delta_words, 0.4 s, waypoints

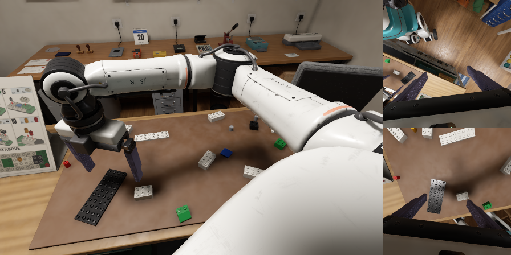R -203 405 269, 0 100 0, 98 0 -21, 128. L -454 97 -147, 0 100 0, -73 0 -68, 128. Base. Head -43 43. Camera 1372, 0 68 73, 100 0 0

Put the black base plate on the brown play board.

R left 1 down 4 near 1 cw 3 L right 0
